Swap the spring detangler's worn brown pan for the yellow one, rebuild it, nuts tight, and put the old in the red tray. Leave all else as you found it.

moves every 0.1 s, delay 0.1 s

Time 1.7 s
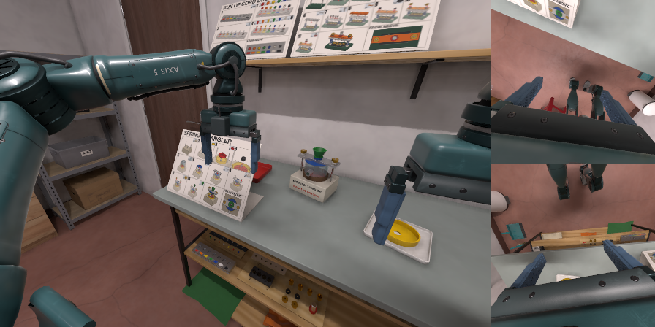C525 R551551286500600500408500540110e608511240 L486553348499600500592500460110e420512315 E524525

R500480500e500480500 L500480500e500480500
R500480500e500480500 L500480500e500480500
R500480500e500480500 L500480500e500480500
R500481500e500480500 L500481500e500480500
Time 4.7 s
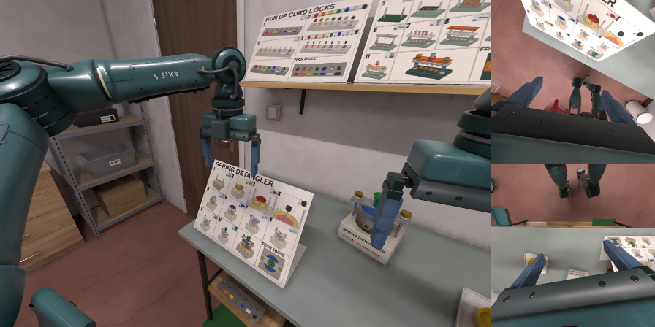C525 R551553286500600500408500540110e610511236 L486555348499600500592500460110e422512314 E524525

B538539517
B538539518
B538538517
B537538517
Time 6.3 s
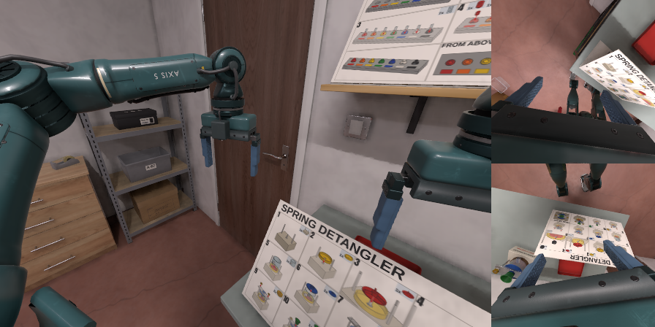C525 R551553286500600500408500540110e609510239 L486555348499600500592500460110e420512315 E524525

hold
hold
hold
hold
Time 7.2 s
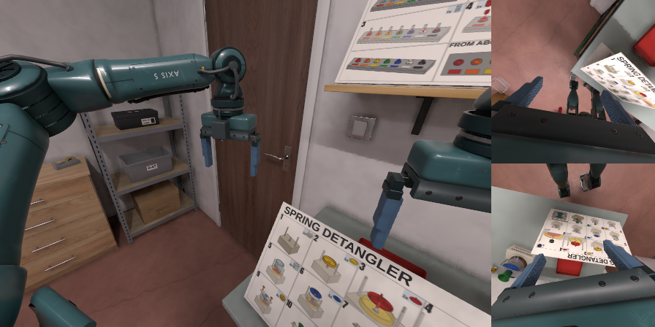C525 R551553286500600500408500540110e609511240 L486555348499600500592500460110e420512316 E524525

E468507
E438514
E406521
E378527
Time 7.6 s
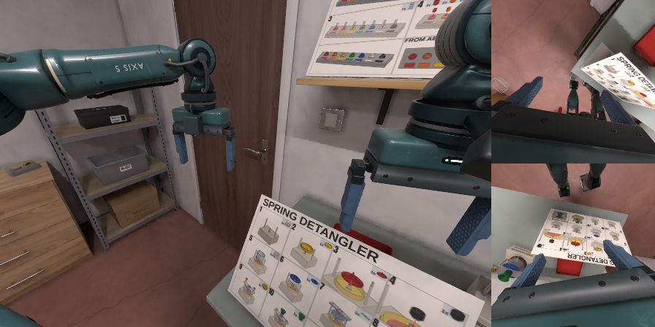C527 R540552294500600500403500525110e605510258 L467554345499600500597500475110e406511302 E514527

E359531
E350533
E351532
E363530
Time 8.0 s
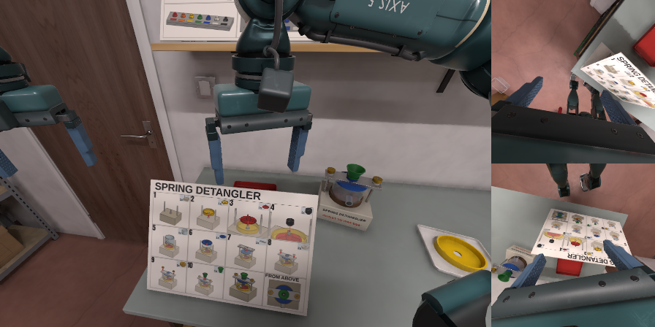C535 R494549307500600500406500465110e567506315 L404551307500600499594500535110e379508238 E480535

E385525
E416518
E450511
hold
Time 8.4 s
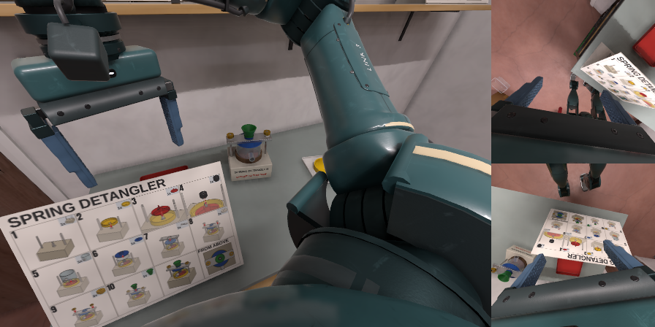C541 R456546298500600500433500425110e518504338 L377548256500600499567500574110e387505183 E452541

hold
hold
hold
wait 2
R505505511500509500460
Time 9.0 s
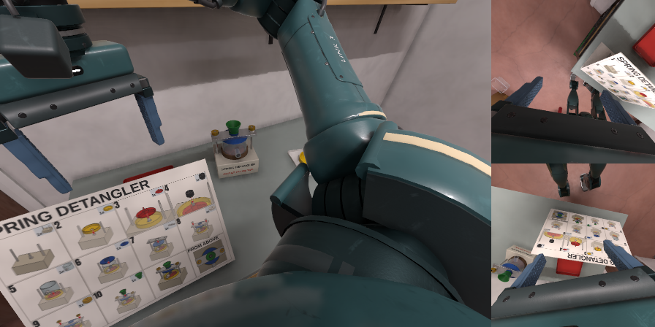C541 R452546296500600500437500422110e512504340 L376548250500600499563500578110e389505177 E449541

R511511524500519500460
R517516535500527500460
R520518542500533500467
R521519544500536500500e540517510
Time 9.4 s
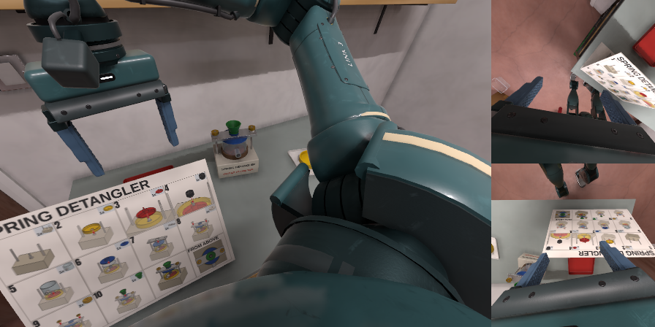C541 R457550305500600500420500440092e520508343 L376548250500600499563500578110e389505177 E449541

R521520545500536500500e539517507
R521520545500535500500e536519505
R521520545500536500500e533520503
R521519544501536500500
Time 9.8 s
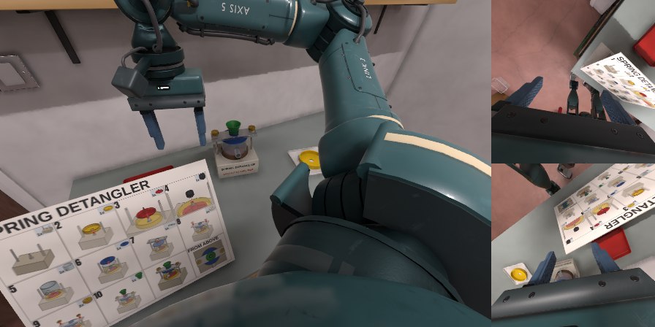C541 R466559324500600499400500491068e537516347 L376548250500600499563500578110e389505177 E449541

R521519544501535500500
R521520544500535500500
R522520545500536499500
R522520545500536499500
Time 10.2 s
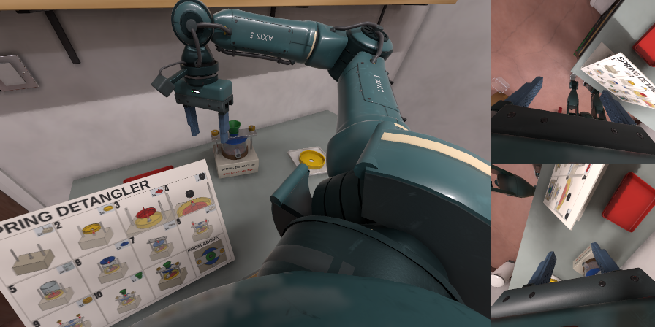C541 R475568344499600499410500544068e550525347 L376548250500600499563500578110e389505177 E449541

R521519544501535500500
R521520544501535500500
R520519543500534500500e510508497
R516516536500528500500e506504498
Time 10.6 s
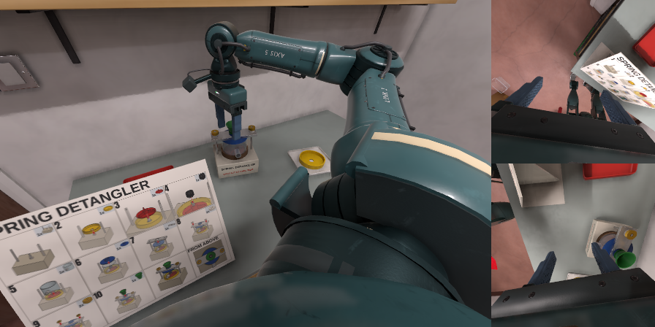C541 R485577364500600500447500585068e557532346 L376548250500600499563500578110e389505177 E449541

R512511526501521500500e503502499
R506506513501511500500
R502501504
hold
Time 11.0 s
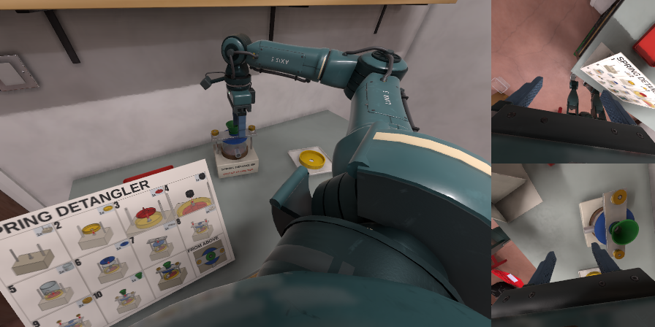C541 R490582375500600500477500597068e559533345 L376548250500600499563500578110e389505177 E449541

R499499500500500500500
hold
R500500500
hold
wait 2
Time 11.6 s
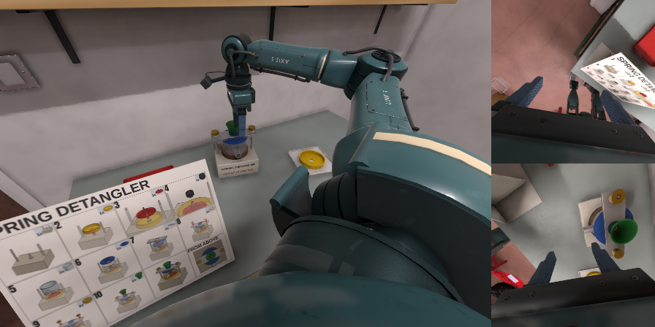C541 R490582375500600500477500597068e559533345 L376548250500600499563500578110e389505177 E449541

R496502513
R493505528
R490508541
R489509548
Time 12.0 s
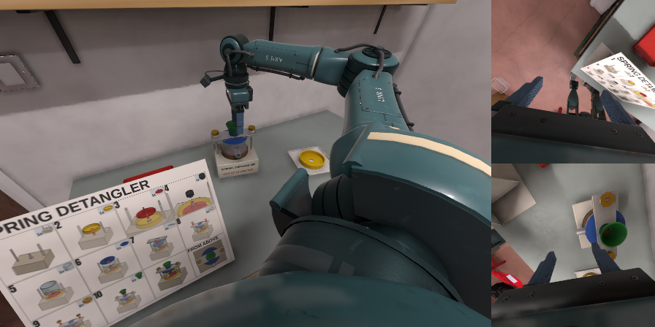C541 R489583384500600499477501597068e555532347 L376548250500600499563500578110e389505177 E449541

R489509545
R491508536501499501500
R494510523
R497512512
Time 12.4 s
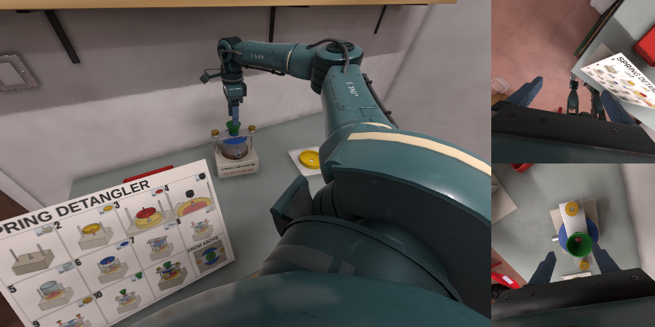C541 R485587401500600499476501597068e541530350 L376548250500600499563500578110e389505177 E449541

R499515505
R500516501
R500515500
R500511500
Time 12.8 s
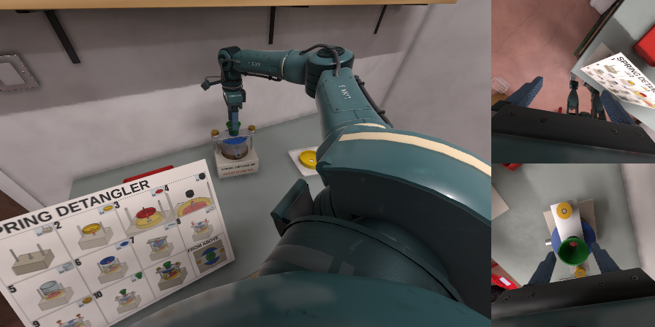C541 R484594403500600500476500597068e538533351 L376548250500600499563500578110e389505177 E449541

R500506500
hold
hold
R500499500500500500482
hold
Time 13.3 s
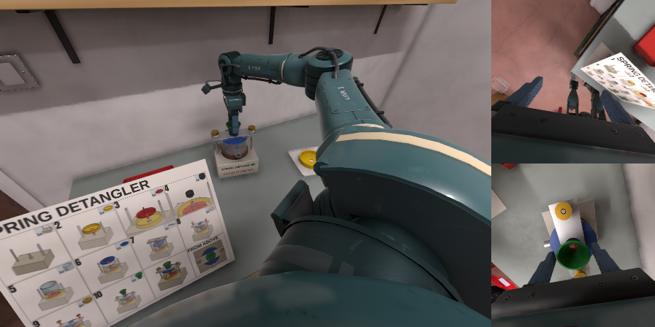C541 R484596403500600500476500597068e538534351 L376548250500600499563500578110e389505177 E449541

hold
hold
hold
hold
R500493500500500500495
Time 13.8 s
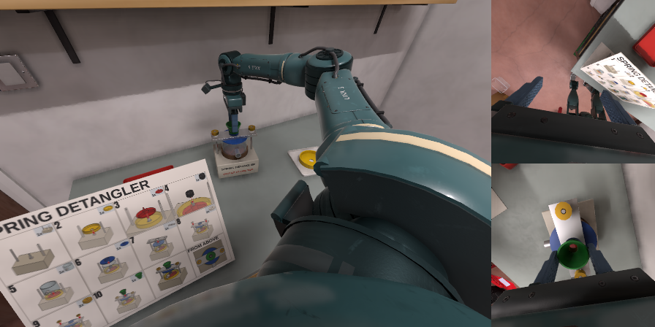C541 R484596403500600500476500597055e538534351 L376548250500600499563500578110e389505177 E449541

R500486500
R500483500
R501485498
R508491489
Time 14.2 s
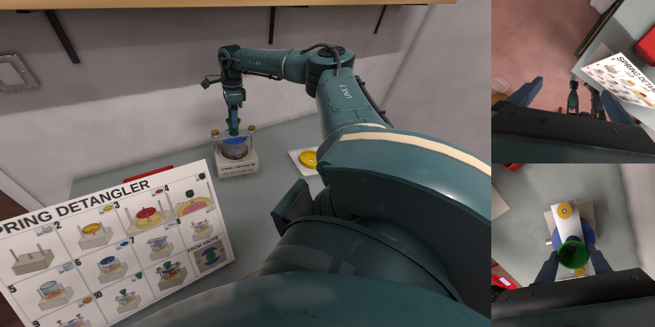C541 R484591403499600500476500597054e538532351 L376548250500600499563500578110e389505177 E449541

R516498479e529498494
R524502468
R528506460
R529514460499501499500
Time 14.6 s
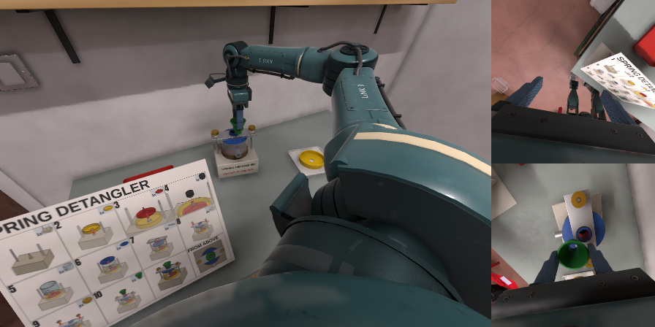C541 R490589394499600501476499597054e550532348 L376548250500600499563500578110e389505177 E449541

R527522462
R524530466
R522537471
R516544478500500500500
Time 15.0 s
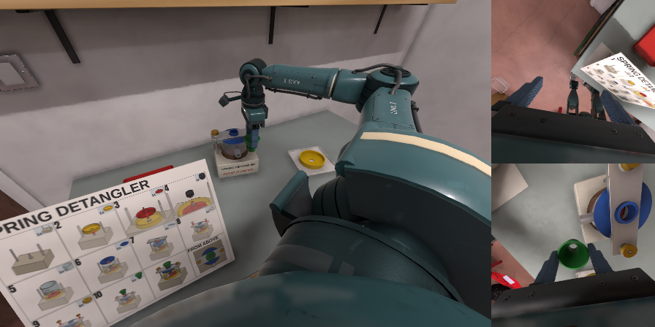C541 R502598378500600500477500597054e568541341 L376548250500600499563500578110e389505177 E449541

R511548484
R506550492
R502550498
R500544500
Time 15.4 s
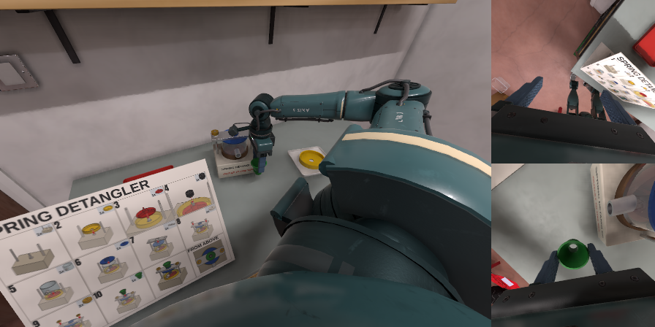C541 R507619370500600500477500597054e572545338 L376548250500600499563500578110e389505177 E449541

R499535501
R499522501
R500511500
R500504500
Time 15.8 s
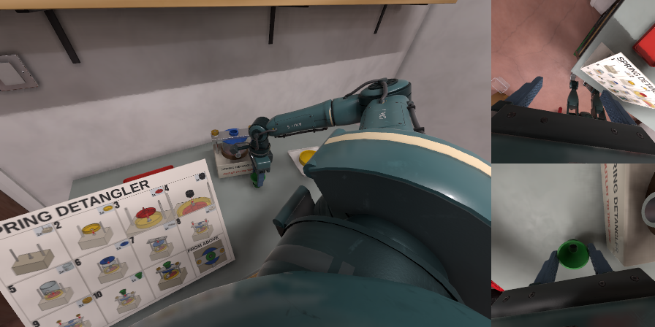C541 R507634370500600500476500597054e567545341 L376548250500600499563500578110e389505177 E449541

hold
hold
R500501501
hold
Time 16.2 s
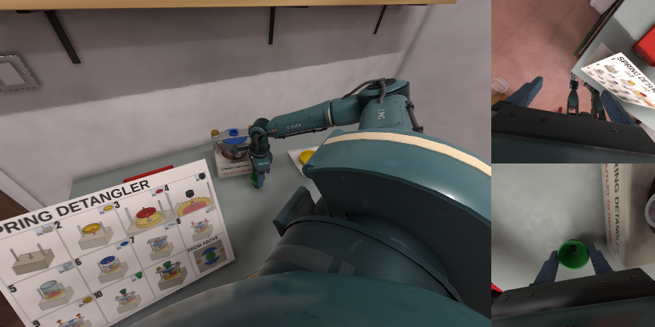C541 R507634370500600500476500597054e567545342 L376548250500600499563500578110e389505177 E449541

hold
hold
R500500500
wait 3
R500500500500500500514
hold
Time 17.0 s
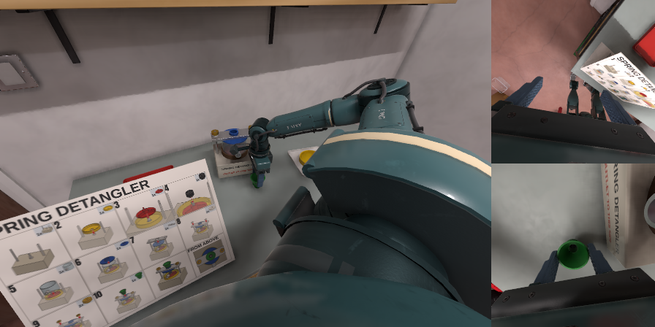C541 R507634370500600500477500597054e567545341 L376548250500600499563500578110e389505177 E449541

hold
hold
hold
hold
R500488500
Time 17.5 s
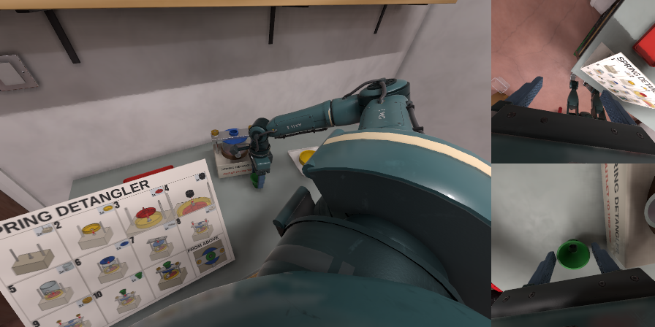C541 R507634370500600500477500597068e567545341 L376548250500600499563500578110e389505177 E449541

R501474500
R501460501
R500452503500502500468
R499456508500512500500
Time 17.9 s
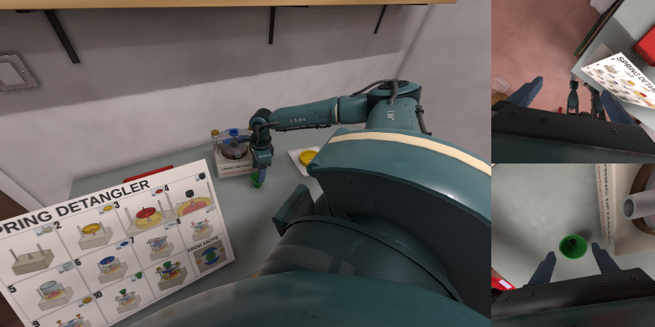C541 R507624371499600500477500597068e571545339 L376548250500600499563500578110e389505177 E449541

R498466511499524499500
R498474514499535499500
R497478516500542500500
R497479519500545500500
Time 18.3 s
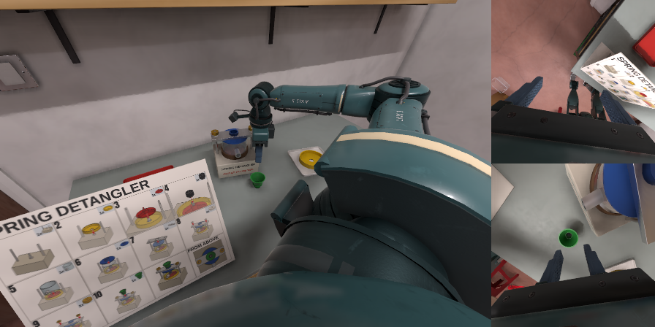C541 R507608375500600500510500600036e571544339 L376548250500600499563500578110e389505177 E449541

R497479520500545500500
R496480520500545500500
R497480521500545500500
R497480521500545500500
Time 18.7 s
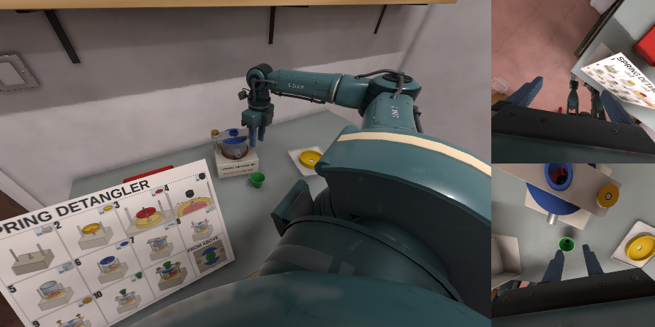C541 R505599384500600500571500571036e567542342 L376548250500600499563500578110e389505177 E449541

R496481520500545500500
R497485520500545500500
R497489521500545500500e485491506
R497493521499545500500
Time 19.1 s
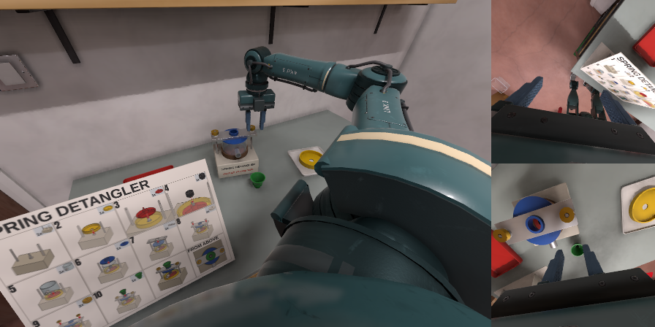C541 R504591393500600500599500510036e561539345 L376548250500600499563500578110e389505177 E449541

R496495521500545500500
R496499520500544500500
R497502519500542500500
R498508515500533500500
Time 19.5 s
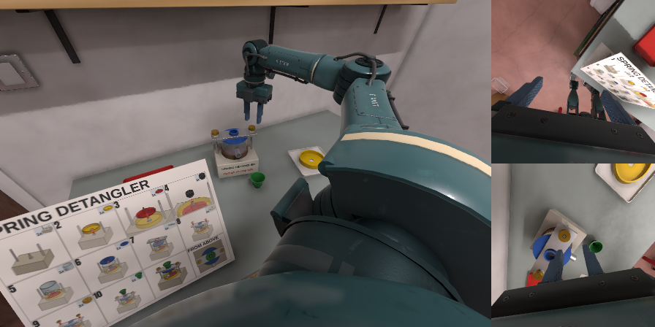C541 R502589402500600500583500445036e554536348 L376548250500600499563500578110e389505177 E449541

R498512511500521500500
R499509506500509500500
hold
R500500500501500500500
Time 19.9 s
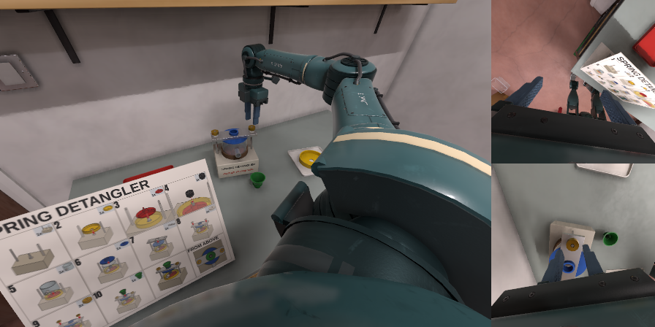C541 R502592407500600500560500420036e549537349 L376548250500600499563500578110e389505177 E449541

hold
hold
hold
hold
R500507501
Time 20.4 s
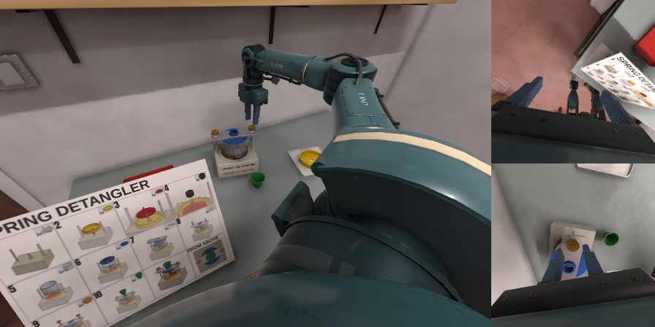C541 R502592407500600500559500420036e549537349 L376548250500600499563500578110e389505177 E449541

R501515501
R501517501
R500514500
R500510500
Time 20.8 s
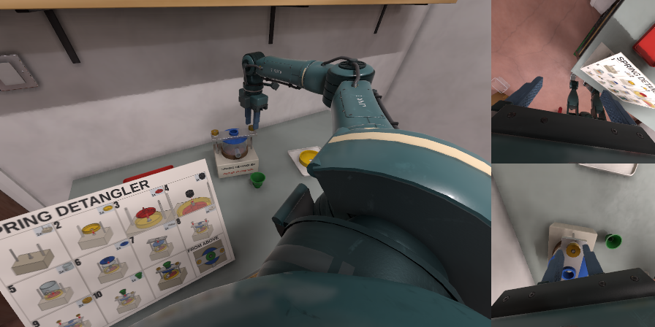C541 R502598408500600500560500420036e549538349 L376548250500600499563500578110e389505177 E449541

R500508500
hold
hold
R500500500500500500480
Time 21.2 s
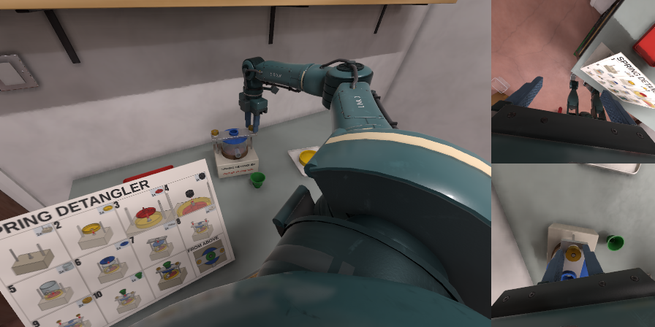C541 R502601408500600500560500420036e549539349 L376548250500600499563500578110e389505177 E449541

hold
hold
hold
hold
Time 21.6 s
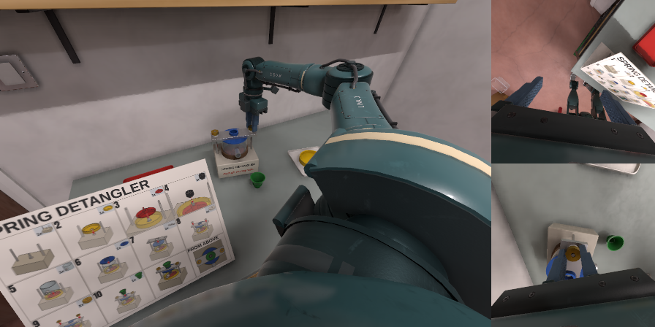C541 R502601408500600500560500420025e549539349 L376548250500600499563500578110e389505177 E449541

hold
R499500500500478500500e499498500
R499500500500455500500
R499500500500447500500
R499500500501446500500
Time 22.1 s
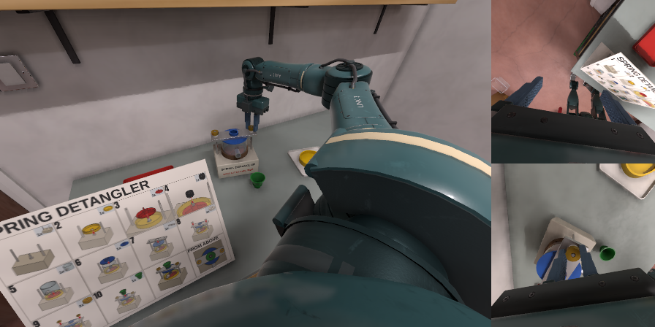C541 R502601408500600500587500451025e548539349 L376548250500600499563500578110e389505177 E449541

R500500500501446500500
R500500500501447500500e500498500
R500500500501447500500
R500500500500447501500
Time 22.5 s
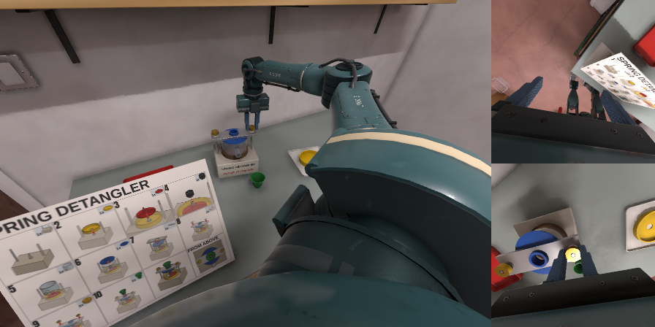C541 R502600408500600500596500529025e548539349 L376548249500600499563500578110e389505177 E449541

R500500500500447501500
R500500500501447501500
R500500500501447501500
R500500500500447500500e499498500
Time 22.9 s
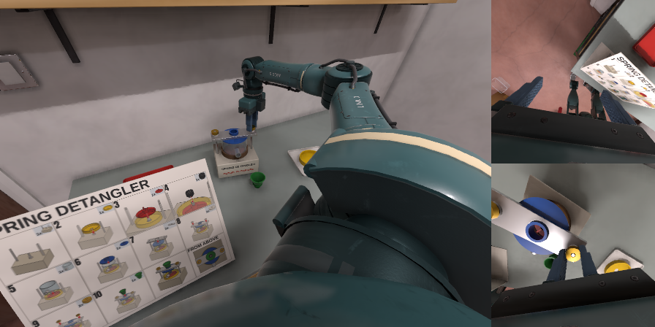C541 R502600408500600500545500589025e549539349 L376548250500600499563500578110e389505177 E449541

R500500500500447500500
R500500500501446501500
R500500501501447500500
R500500501501447500500
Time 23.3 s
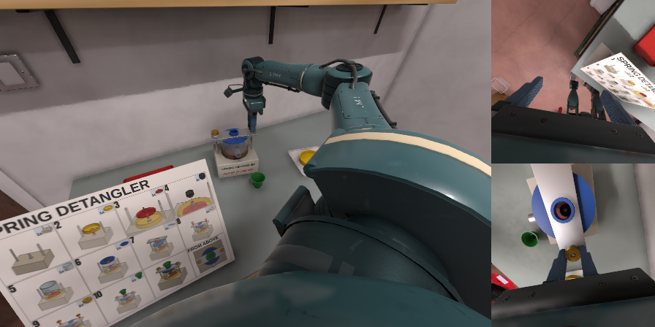C541 R502601407500600500467500594025e549539349 L376548250500600499563500578110e389505177 E449541

R500500501501447501500
R500500501501447501500
R500500501501447501500e500497500
R500500501501447501500
